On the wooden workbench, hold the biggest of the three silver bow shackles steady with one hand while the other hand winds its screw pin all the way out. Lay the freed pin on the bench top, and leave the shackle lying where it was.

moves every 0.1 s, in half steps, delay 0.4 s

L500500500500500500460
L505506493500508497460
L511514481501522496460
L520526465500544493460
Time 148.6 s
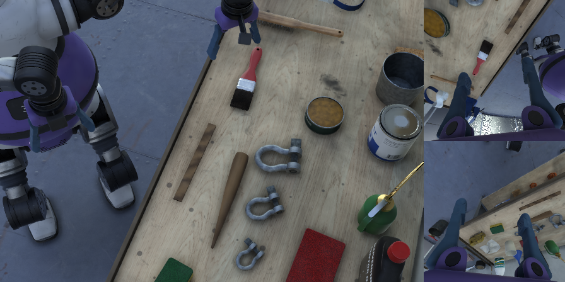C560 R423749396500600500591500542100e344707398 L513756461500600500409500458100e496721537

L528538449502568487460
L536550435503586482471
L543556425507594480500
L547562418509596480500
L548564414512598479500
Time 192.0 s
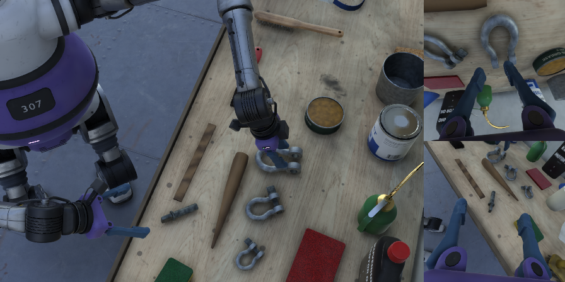C560 R459788372575556535542500409100e342770375 L543796414540591494514500599061e505728494

L496482499
hold
L500500500
hold
hold
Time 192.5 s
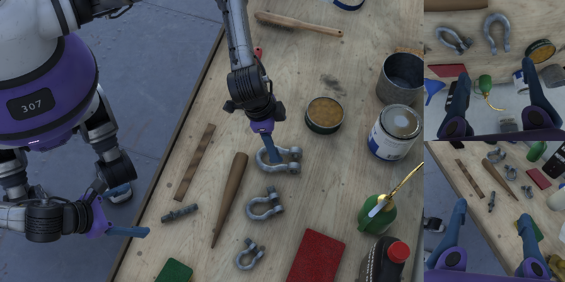C560 R459788372575556535542500409100e342770375 L539782414540591494514500599100e503723496

hold
hold
hold
hold
hold
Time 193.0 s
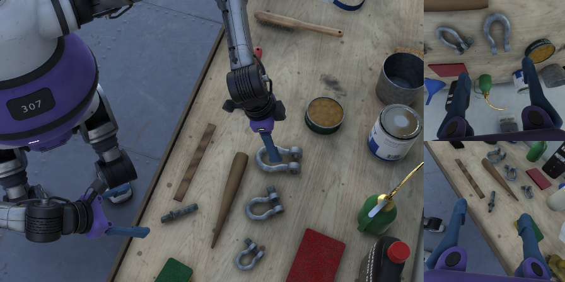C560 R459788372575556535542500409100e342770375 L539782414540591494514500599100e503723496

hold
hold
hold
hold
hold
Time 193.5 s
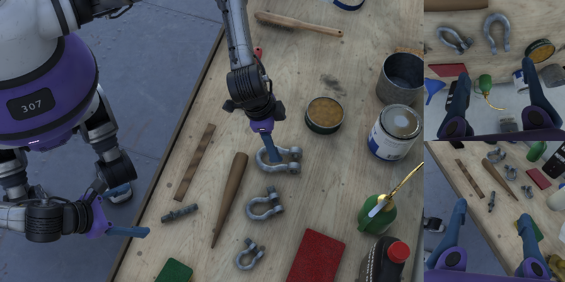C560 R459788372575556535542500409100e342770375 L539782414540591494514500599100e503723496

done
